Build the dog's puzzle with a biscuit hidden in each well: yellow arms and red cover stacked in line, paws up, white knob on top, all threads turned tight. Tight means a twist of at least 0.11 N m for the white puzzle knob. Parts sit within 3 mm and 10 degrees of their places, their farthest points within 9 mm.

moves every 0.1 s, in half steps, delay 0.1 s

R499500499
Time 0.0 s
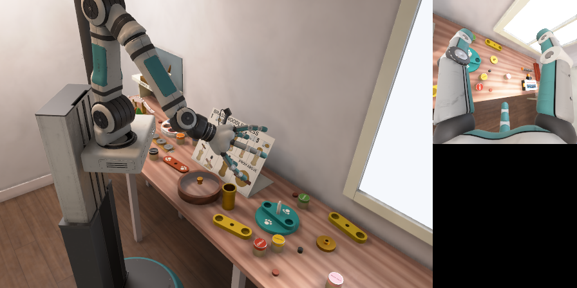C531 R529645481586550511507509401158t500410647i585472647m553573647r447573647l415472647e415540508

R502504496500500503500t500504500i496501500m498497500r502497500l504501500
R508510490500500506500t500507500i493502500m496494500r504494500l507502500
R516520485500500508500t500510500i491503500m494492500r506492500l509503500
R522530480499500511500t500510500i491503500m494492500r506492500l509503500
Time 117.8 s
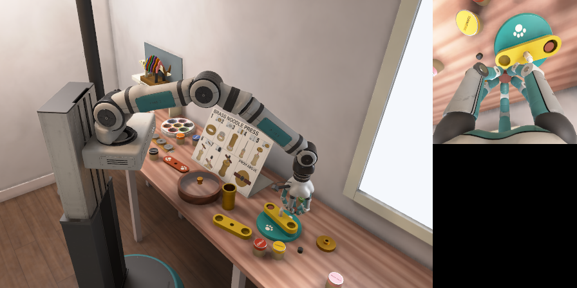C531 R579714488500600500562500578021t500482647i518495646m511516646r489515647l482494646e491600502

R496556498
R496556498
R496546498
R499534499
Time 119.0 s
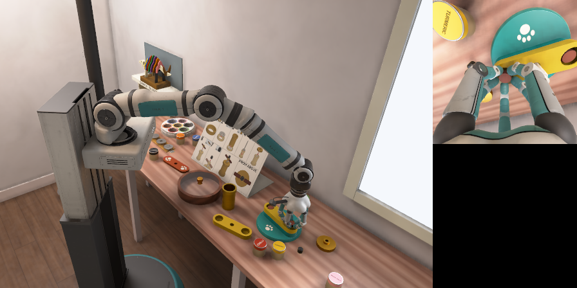C531 R579730488500600500562500578024t500480647i520494647m512517646r487516647l480493646e494611502

Rt500493500i506498500m504506501r496506500l493498501
R499494499t500491500i508497500m505507501r495507500l491497501
R499486499m504505500l494498501
R497478500
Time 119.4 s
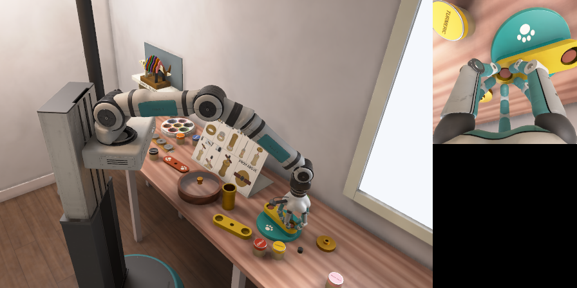C531 R579729488500600500562500578040t500471647i527492646m517523647r483522647l472491646e494611502

R497480500t500499500m501501500
R497488500r500501500
hold
R499496499
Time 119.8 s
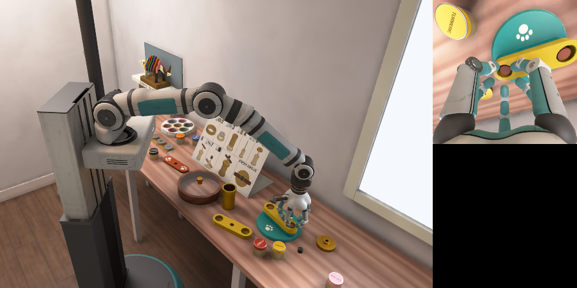C531 R579726488500600500562500578043t500470647i528491647m517524647r482523647l472491647e494609502

hold
hold
R497498500
Rt500492503i512496504m505507503r495507503l488496504
Rt500472506i538487505m516522506r484523506l462488505
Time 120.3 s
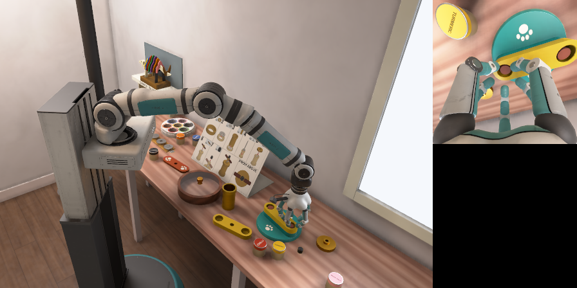C531 R579726488500600500562500578044t500470647i529491647m518524647r482524647l472491647e494609502

Rt500455503i563479495m527537503r474536503l437480495
Rt500450497i563479486m528538498r471541497l437480486
Rt500467494i543486483m521529494r479529494l457486483
Rt500483495i521493488r488516495
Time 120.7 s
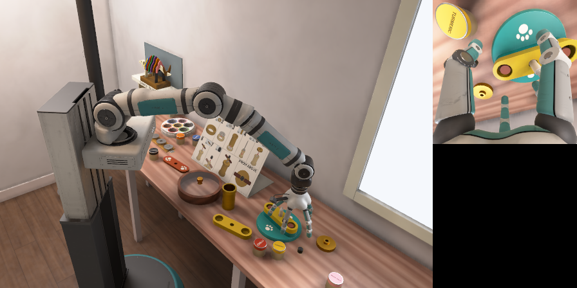C531 R579726488500600500562500578140t500420650i593470644m545562651r455563651l408470644e494609502

Ri511497492l488496491
Ri510497492l491497493
Ri507498494
R497496500t500505500m499499500r501499500l495498496
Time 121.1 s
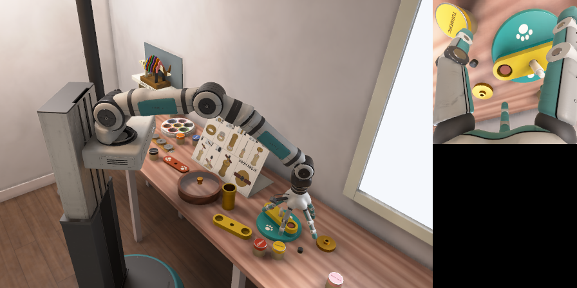C531 R579726488500600500562500578158t500410646i610464632m552572647r447572647l391465632e494609502

R497484500t500509500m497496500r503496500
R496470498t500511500m495493500r505494500
R489458499t500510500m494492500r506492499
R477456502t500508500m494492500r506492499
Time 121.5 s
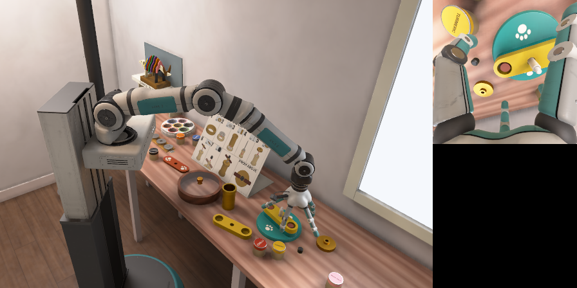C531 R578721488500600500562500578144t500422647i612464630m547565647r452566647l387463629e493604502

R459458505500498500500t500506500m494492500r506492500
R442466507t500504500m494491500r506492500
R432474508500498500500t500505500m494491500r506491500
R429482508500498500500t500506500m494491500r506491500
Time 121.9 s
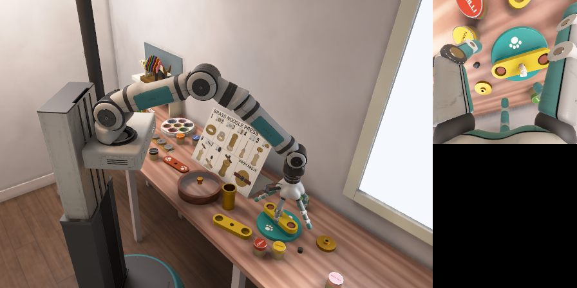C531 R569715489500600500562500579125t500428647i612464630m541556647r459557647l387463629e489593503

R427490509500496500500t500507500m493491500r506491500
R427494509501496501500t500507500m493491500r507491500
R426496510501496501500t500508500m493491500r507491500
R426496510t500508500m493491500r507491500
